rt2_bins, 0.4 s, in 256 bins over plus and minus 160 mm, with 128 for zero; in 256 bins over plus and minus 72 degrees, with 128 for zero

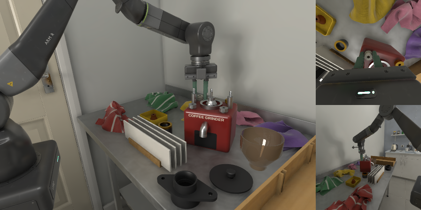R 694 45 156, 0 0 -100, 89 -46 0, 25. Base. Camera 306 -564 396, 31 88 -35, 93 -36 -7

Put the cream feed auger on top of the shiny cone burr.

0 128 127 153 128 128 128 218 128 128 128
